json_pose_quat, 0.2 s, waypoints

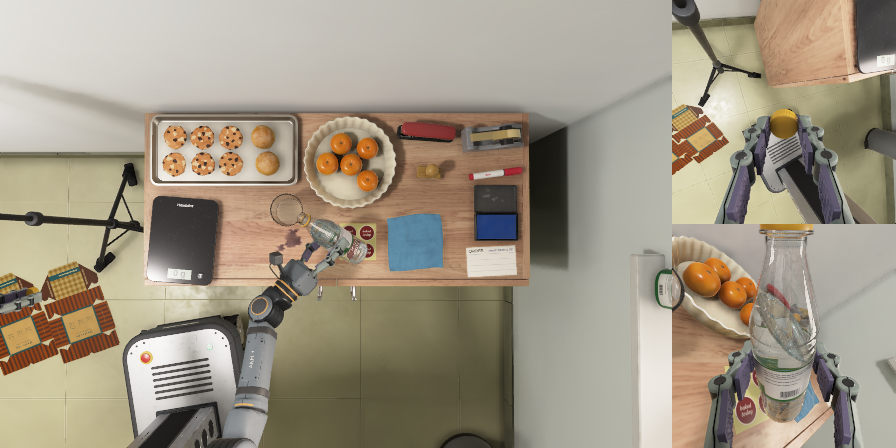R 456 -622 898, 60 -78 -18, -44 -51 74, 57. L 443 103 912, 12 -41 -90, -34 -87 35, 30. Camera 460 -630 2117, 3 0 -100, -16 -99 0
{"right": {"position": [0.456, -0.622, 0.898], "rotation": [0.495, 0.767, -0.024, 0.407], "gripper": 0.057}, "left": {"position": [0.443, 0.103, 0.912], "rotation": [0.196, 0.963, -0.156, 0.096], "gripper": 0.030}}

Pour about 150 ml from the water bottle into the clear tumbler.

{"right": {"position": [0.454, -0.624, 0.885], "rotation": [0.583, 0.742, 0.078, 0.323], "gripper": 0.055}, "left": {"position": [0.442, 0.102, 0.913], "rotation": [0.194, 0.963, -0.160, 0.096], "gripper": 0.018}}
